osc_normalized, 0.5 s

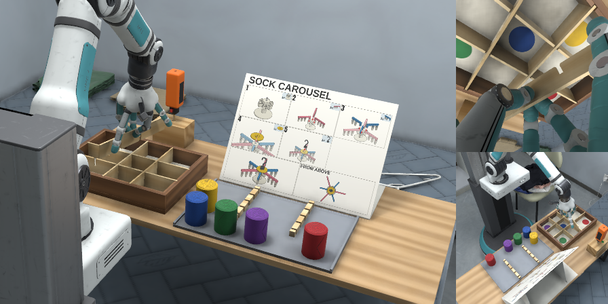R 616 128 469, 12 20 -97, 31 92 23, 2, tips 0 -9 147, 91 -30 145, 6 7 147, -6 7 147, -100 -32 140. Camera -841 -644 1257, 84 29 -46, 35 -93 6

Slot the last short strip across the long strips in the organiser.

[-0.014, 0.485, -0.097, -0.185, 0.015, 0.385, 1.00, 0.000, 0.000, 0.000, 0.000, 0.000, 0.000, 0.000, 0.000, 0.000, 0.000, 0.000, 0.000, 0.000, 0.000, 0.000]
